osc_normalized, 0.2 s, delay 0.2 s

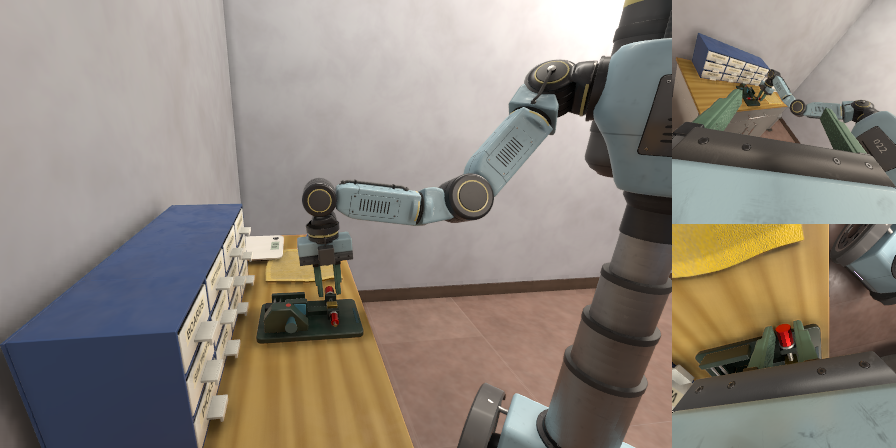R 437 -528 850, -3 10 -99, -70 70 9, 27. L 494 111 1247, -4 -100 -7, -92 1 39, 110. Camera 929 -132 1226, -75 -58 -33, -61 79 1

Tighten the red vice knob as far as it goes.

[0.000, 0.003, 0.006, 0.052, 0.058, -0.003, 0.58, 0.000, 0.000, 0.000, 0.000, 0.000, 0.000, -1.00]
